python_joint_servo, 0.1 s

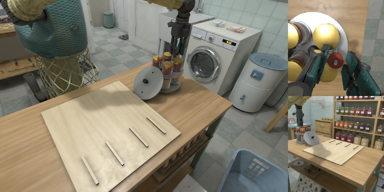R joints 114 0 58 64 127 75 83, 869 154 201, 0 0 -100, 53 85 0, 36. Torso joints 631. Base. Camera 1171 -624 565, -41 64 -65, 82 57 3
arm.servo_j([1.991, 0.009, 1.009, 1.115, 2.213, 1.312, 1.452])
arm.gripper.move(0.036)
torso.move(0.631)
base.move(0.000, 0.000, 0.000)

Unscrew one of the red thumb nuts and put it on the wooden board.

arm.servo_j([2.020, -0.011, 0.950, 1.116, 2.277, 1.282, 1.864])
